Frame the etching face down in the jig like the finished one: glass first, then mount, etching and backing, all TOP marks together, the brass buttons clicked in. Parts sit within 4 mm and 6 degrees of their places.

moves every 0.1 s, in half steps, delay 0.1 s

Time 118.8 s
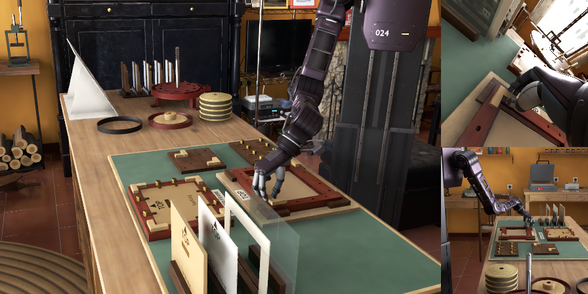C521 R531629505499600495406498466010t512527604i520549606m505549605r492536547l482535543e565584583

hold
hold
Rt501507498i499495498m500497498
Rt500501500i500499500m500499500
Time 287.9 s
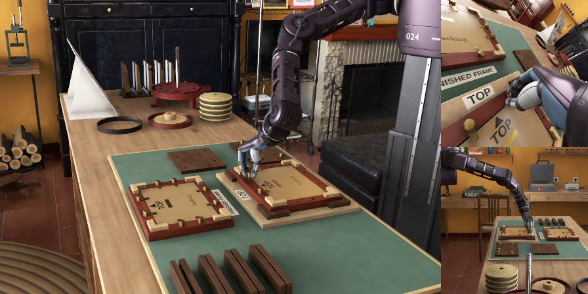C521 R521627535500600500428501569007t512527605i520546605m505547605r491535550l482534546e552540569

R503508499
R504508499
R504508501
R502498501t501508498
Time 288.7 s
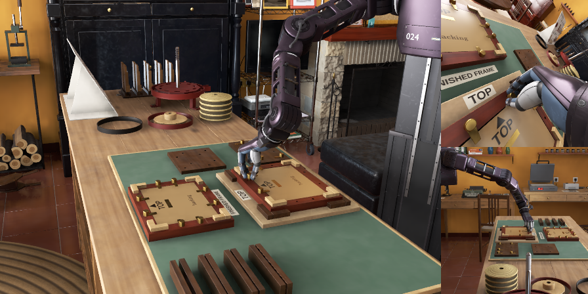C521 R521628535500600500428501569006t512527605i520545605m505547605r491535550l482534546e552541569

hold
R502498501
R504494501
R502490501499498502500
R498492499
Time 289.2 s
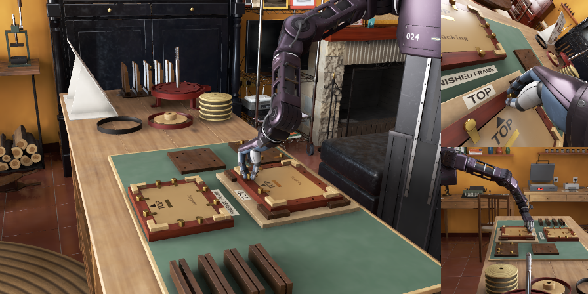C521 R521627535500600500428501569006t512527605i520545605m505547605r491535550l482534546e552540570

R496496499
hold
R503500499
hold
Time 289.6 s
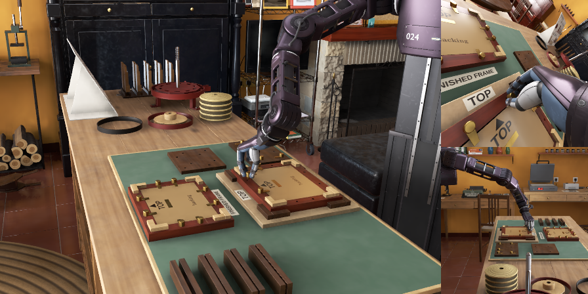C521 R520627535500600499427500569006t512527605i520545605m505547605r491535550l482534546e552540570

R503502499
R503506499
R502510501
R502510501
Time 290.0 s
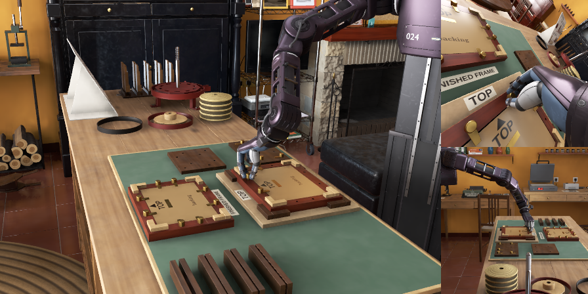C521 R520628534500600499427500569006t512527605i520545605m505547605r491535550l482534546e553541569

R502498501
hold
Rl501500499
hold
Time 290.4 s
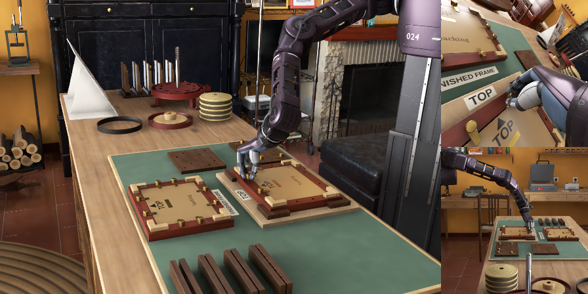C521 R520628534500600499427500569006t512527605i520545605m505547605r491535550l482534545e552541569

hold
hold
hold
R504496501
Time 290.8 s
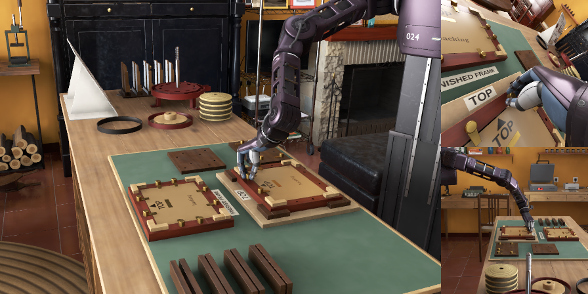C521 R520628534500600499427500569006t512527605i520545605m505547605r492535550l482534545e552541569

R504492501
R502492505
R502494507500502500500
R501496509501504498500
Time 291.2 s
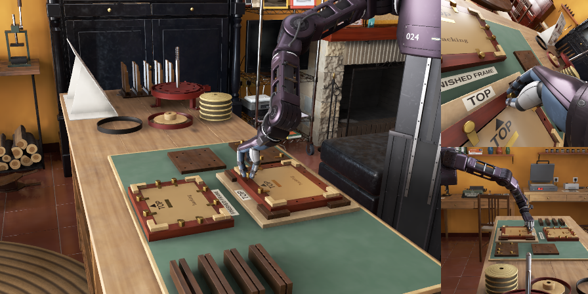C521 R520627535500600499427500569006t512527605i520545605m505547605r492535550l482534545e551540570

hold
R501500503
R502502501
R503504499
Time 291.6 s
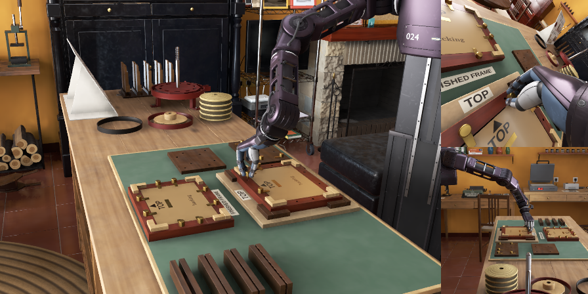C521 R520627536501600500428501570006t512527605i520545605m505547605r492535550l482534545e551540571

R504506499
R504508499
R504508501
R502498501
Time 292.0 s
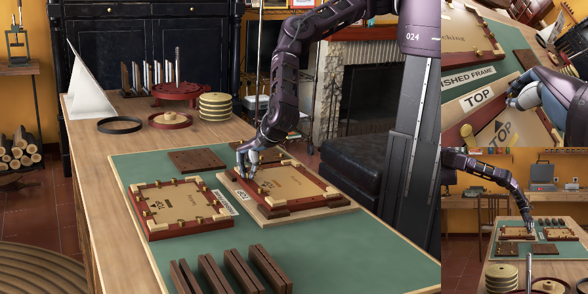C521 R520628536501600500429501570006t512527605i520545605m505547605r492535550l482534545e552541570

Rt502509498m500497499r500501499
hold
hold
hold
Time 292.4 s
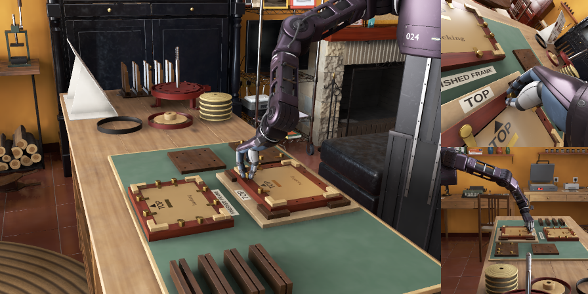C521 R520628536501600500428501570006t512528605i520546605m505547605r492535549l482534545e552541570

hold
R504496499
R504494499
R503494499494500500500
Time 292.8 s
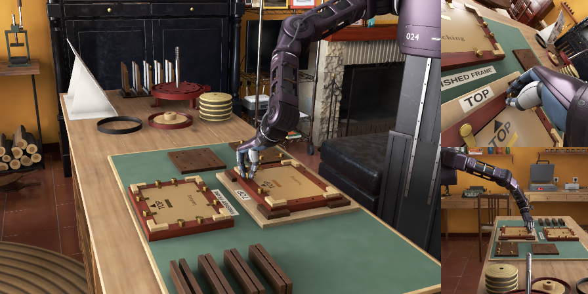C521 R520627536501600500428501570006t512528605i520546605m505548605r492535549l482534545e552541571

R501494496490500499500
R501496496491500497500
R501498498492500497500
hold
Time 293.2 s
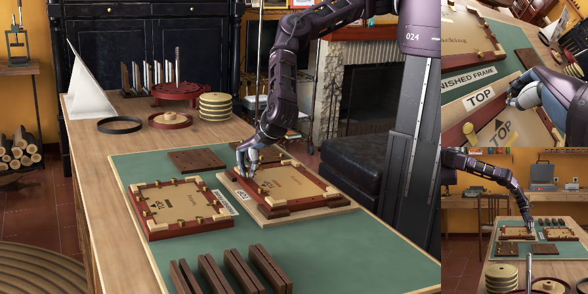C521 R520627535503600494428506570006t512528605i520546605m505548605r492535549l482534545e550540573

R502500501
hold
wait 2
R504502499
R503506499
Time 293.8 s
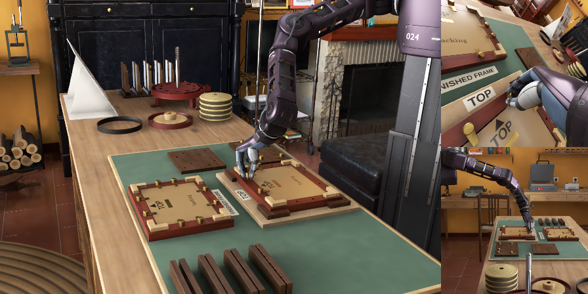C521 R520627535503600493429507570006t512528605i520546605m505548605r492535549l482534545e550540573

R502508501
R502506501
R502498501
hold
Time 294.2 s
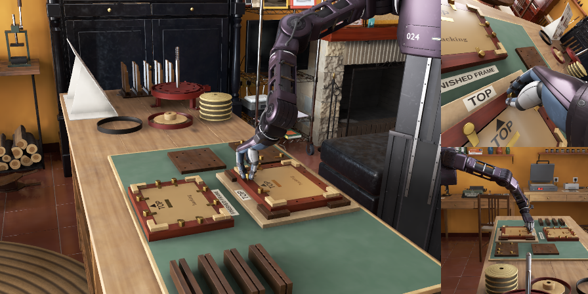C521 R520628535503600493428507569006t512528605i520546605m505548605r492535549l482534545e550541573

hold
hold
hold
hold
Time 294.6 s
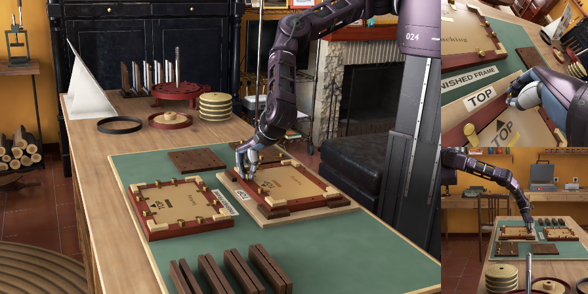C521 R520628535503600493428507570006t512528605i520546605m505548605r492535549l482534545e550540573

hold
R504500501
R504502501
R504504501
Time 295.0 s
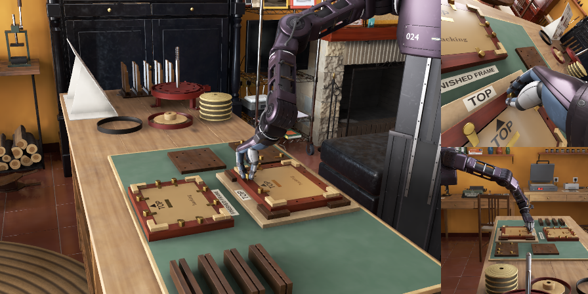C521 R520628535503600493429507570006t512528605i520546605m505548605r492535549l482534545e550541573

Rt501508498
R504502499t500506498i499496499
R504502499r500500501l500500501
hold
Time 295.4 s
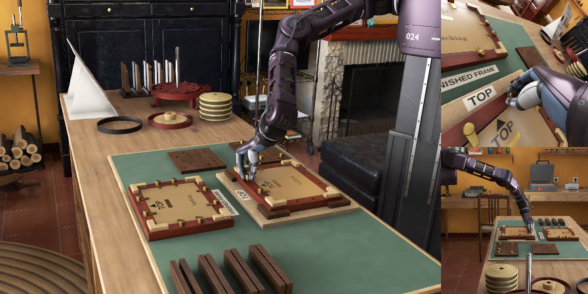C521 R520629535503600493429507570007t512528605i520546606m505548605r492535549l482534545e551541573

hold
hold
Rt500504499i499498499m500498499
R502500501t500501500i500499500m500499500
Rt500498500i500502500m500502500
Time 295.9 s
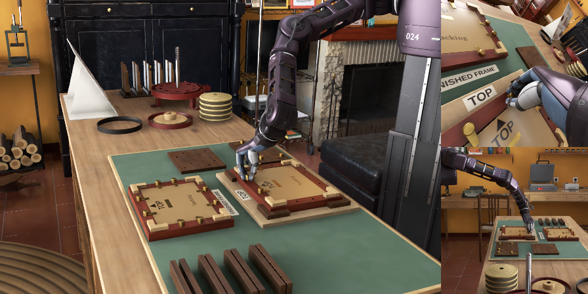C521 R520629535503600493428507570007t512527605i520547606m505548606r492535550l482534545e551541573

Rt500496500i500504500m500504500
R504500499t500492500i500511500m500509500r500500501l500500501
Rt500494500i500512499m500508500r500500502
Rt501498500i499511499m500506500l500500501
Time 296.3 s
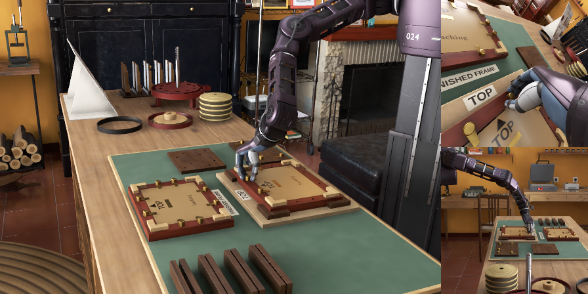C521 R521629535503600493428507570022t512520605i520555605m505555605r492535551l482534546e551541573

Ri499507499m500504500r500500502l500500501
Ri500501500l500500501
R502498501t500501500i500497501m501503501r500500502l500500501
R502496501l500500501
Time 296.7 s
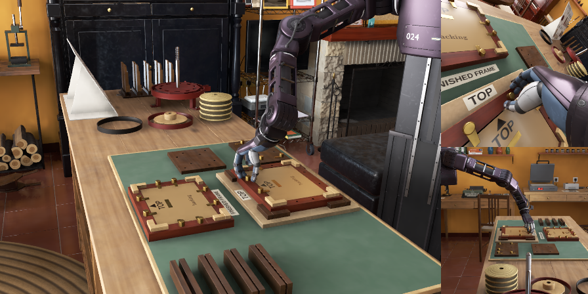C521 R520629535503600493429507570025t513521605i520560605m505558605r492535553l481534547e551541573

R502492501i500496501l500500501
R502484501i500498500r500499502l501499502
R502476501m500498500
R502474511r500499501
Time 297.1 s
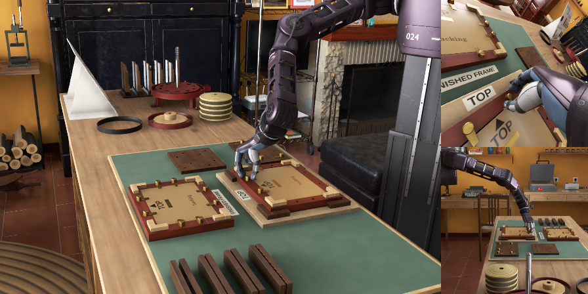C521 R520627536503600493429507570023t513522605i520556606m506559606r492534555l482533549e549540574

R502476537
R502482571
R502488607
R505494629e468472606
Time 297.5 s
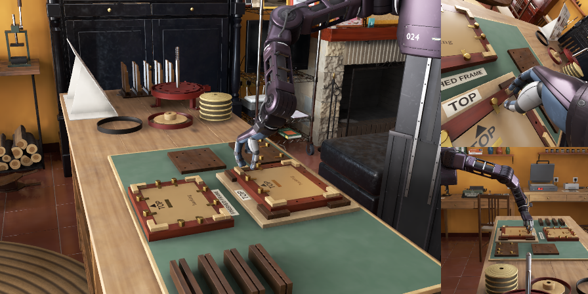C521 R520623548502600493428507569022t513522605i520556606m506557606r492534556l482533550e544535586

R504498644e476472619
R504498648503498499500e486474621
R506500649504496499500e498478625
R506498649506496502500e511488629
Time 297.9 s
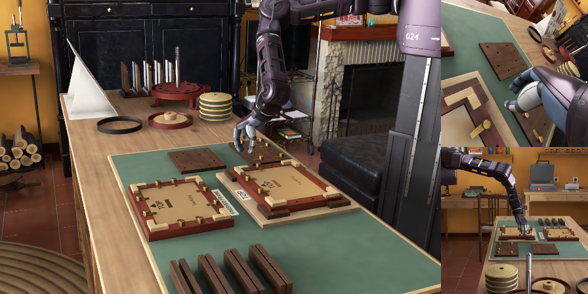C521 R521623581503600494427506568022t513522605i520556606m506557606r492534556l482533550e541529610

R506500649506496502500e525496637
R504500644506494502500e535498627
R504502637508494503500e542496615
R504508620e538494588
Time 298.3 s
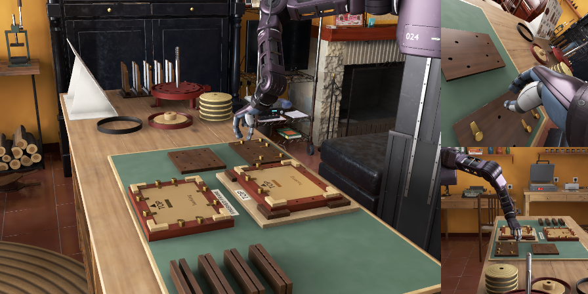C521 R521623606501600498425503566022t513522605i520556606m506557606r492534556l482533550e547528635

R503522597503496503500e528498557
R502534566e516506527
R500538534502498501500e504516501
R500530511e499520491
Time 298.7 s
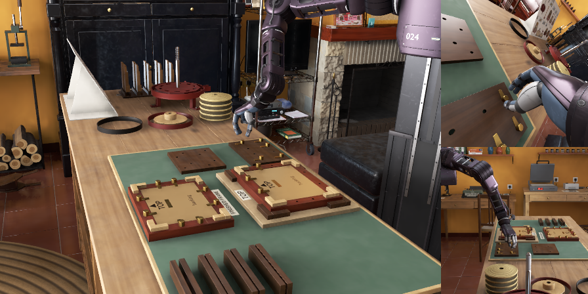C521 R521629621500600499424501564022t513522605i520556606m506557606r492534556l482533550e551529643

R501518498e500516494
hold
hold
hold
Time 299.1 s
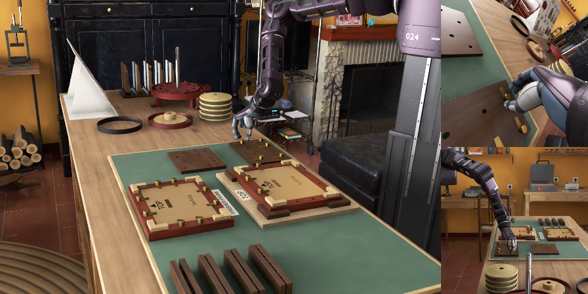C521 R521631621500600499424501564022t513522605i520556606m506557606r492534556l482533550e551531642

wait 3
R501500498
hold
hold
R501498498
hold
R501500498
R501502498502500501500
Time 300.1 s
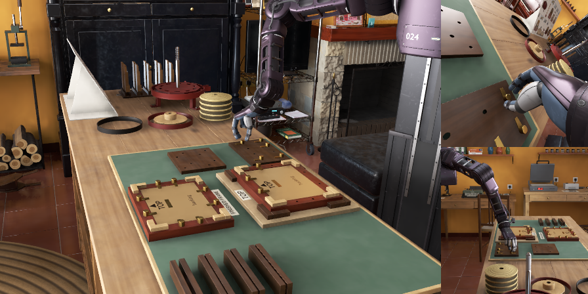C521 R521631621500600499424500565022t513522605i520556606m506557606r492534556l482533550e550531642

R501506498
R501508498
R503510499
R503512499
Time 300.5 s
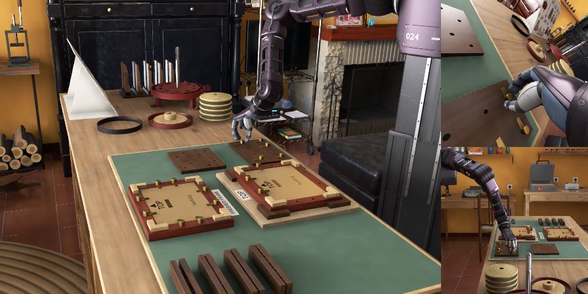C521 R521633621500600500424500565022t513522605i520556606m506557606r492534556l482533550e550533640

R503510499
hold
hold
Rt500506500i500494500m500495500
R500500500t500507500m500494500
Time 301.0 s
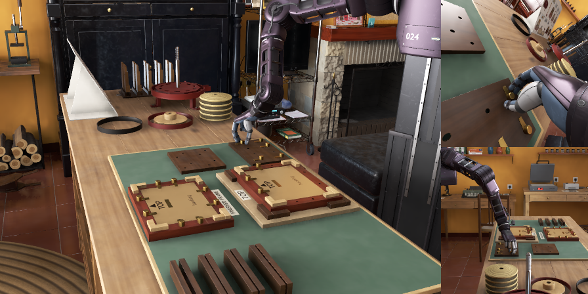C521 R521634621500600500424500564022t513522605i520556606m506557606r492534556l482533550e550534640

Ri500494500m500494500
Rt500507499i500494499m500494499
Rt500508499i500494499m500494499
Rt500502499i500494500m500494500
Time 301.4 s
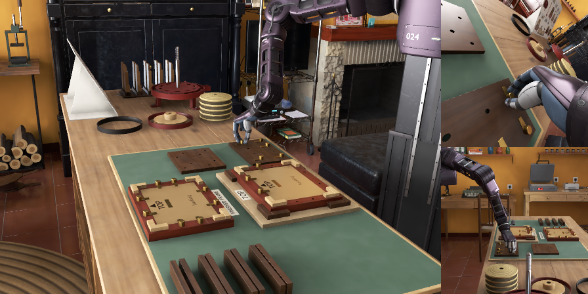C521 R521634621500600500424500565009t512527605i520549606m506549605r492534556l482533550e550534640

Rt500505498i500498499m499499499
Rt501510497i499497498m499498498r500500498l500500499
Rt501511497i499498498l500500498
Rr500500497
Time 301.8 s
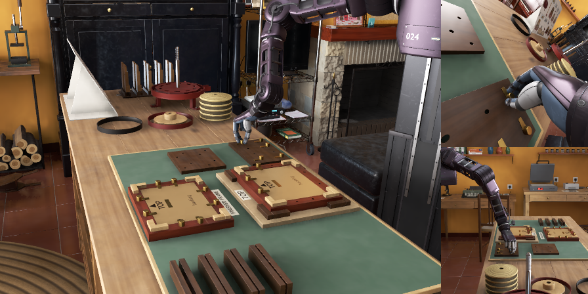C521 R521634621500600500424500565008t512528605i520548605m505548605r492534555l482533549e550534640

Ri499495499m500497499l500500498
hold
Rt502508498r500500498l500500498
hold
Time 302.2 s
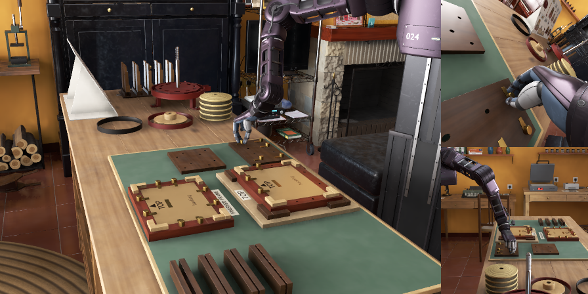C521 R521634621500600500424500565007t512529605i520548606m505548605r492534552l482533547e550534640

hold
R501496498r500501498l500501499
R501492498
R501482498
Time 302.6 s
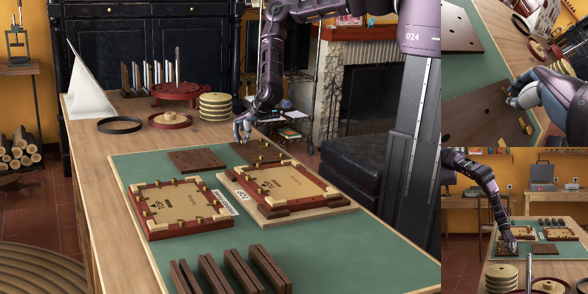C521 R521634621500600500424500564007t512529605i520548606m505548605r492535550l482534545e550533640

R503474497
R506458489502496501500
R509450476500488500500
R518454445500468500500
